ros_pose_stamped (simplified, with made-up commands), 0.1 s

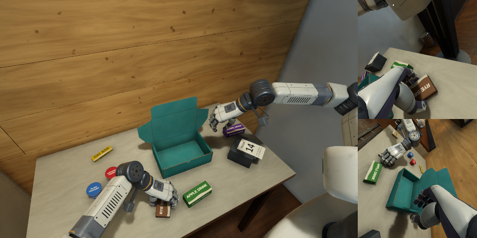R 514 -96 211, 22 -7 -97, 37 93 1, 25, tips 15 27 124, 21 67 125, 4 67 125, -13 68 122, -27 69 110. L 404 216 18, 0 0 -100, 48 87 0, 52, tips 16 -13 124, 21 -80 125, 4 -80 125, -13 -80 122, -27 -78 109. Base. Camera 100 296 743, 68 -32 -66, -43 -90 0
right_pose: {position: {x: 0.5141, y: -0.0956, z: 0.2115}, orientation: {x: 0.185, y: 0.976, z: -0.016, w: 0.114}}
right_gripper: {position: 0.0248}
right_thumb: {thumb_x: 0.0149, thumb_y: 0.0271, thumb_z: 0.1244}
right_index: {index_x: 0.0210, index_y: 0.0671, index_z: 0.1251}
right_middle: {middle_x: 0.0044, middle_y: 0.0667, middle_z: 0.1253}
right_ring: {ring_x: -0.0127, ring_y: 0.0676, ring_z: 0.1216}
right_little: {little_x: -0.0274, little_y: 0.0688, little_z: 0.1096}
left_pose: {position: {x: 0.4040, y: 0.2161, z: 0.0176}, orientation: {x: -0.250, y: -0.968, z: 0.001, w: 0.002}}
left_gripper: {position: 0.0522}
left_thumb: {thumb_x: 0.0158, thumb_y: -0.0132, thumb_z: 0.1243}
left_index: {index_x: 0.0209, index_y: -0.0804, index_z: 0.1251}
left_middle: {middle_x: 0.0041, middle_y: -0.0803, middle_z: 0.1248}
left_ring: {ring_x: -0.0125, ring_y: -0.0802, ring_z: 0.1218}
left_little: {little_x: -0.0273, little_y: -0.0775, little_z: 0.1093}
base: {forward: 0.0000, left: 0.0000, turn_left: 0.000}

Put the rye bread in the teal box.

right_pose: {position: {x: 0.5140, y: -0.0957, z: 0.2115}, orientation: {x: 0.185, y: 0.976, z: -0.016, w: 0.114}}
right_thumb: {thumb_x: 0.0154, thumb_y: 0.0269, thumb_z: 0.1237}
right_ring: {ring_x: -0.0127, ring_y: 0.0669, ring_z: 0.1216}
right_little: {little_x: -0.0275, little_y: 0.0690, little_z: 0.1096}
left_pose: {position: {x: 0.4097, y: 0.2110, z: 0.0457}, orientation: {x: -0.241, y: -0.971, z: 0.001, w: 0.002}}
left_gripper: {position: 0.0374}
left_thumb: {thumb_x: 0.0154, thumb_y: -0.0215, thumb_z: 0.1236}
left_index: {index_x: 0.0209, index_y: -0.0767, index_z: 0.1247}
left_middle: {middle_x: 0.0041, middle_y: -0.0779, middle_z: 0.1249}
left_ring: {ring_x: -0.0125, ring_y: -0.0798, ring_z: 0.1217}
left_little: {little_x: -0.0273, little_y: -0.0776, little_z: 0.1093}
base: {forward: 0.0000, left: 0.0002, turn_left: 0.000}
